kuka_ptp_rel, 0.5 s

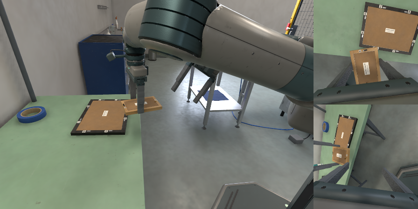R joints 99 9 -91 116 -108 66 -34, 504 173 141, 28 45 -85, -45 -72 -53, 128. L joints 119 48 -124 95 109 -78 99, 628 355 124, 0 -1 -100, 87 -50 0, 99. Torso joints 616. Camera 194 788 460, 53 -70 -48, -78 -62 3

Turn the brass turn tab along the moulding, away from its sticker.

R: PTP_REL {A1 -1.64, A2 -10.50, A3 -1.79, A4 -13.62, A5 -3.53, A6 2.74, A7 7.64}
L: PTP_REL {A1 0.08, A2 -0.10, A3 0.01, A4 0.12, A5 -0.01, A6 -0.04, A7 0.20}
L: GRIP(84.9)
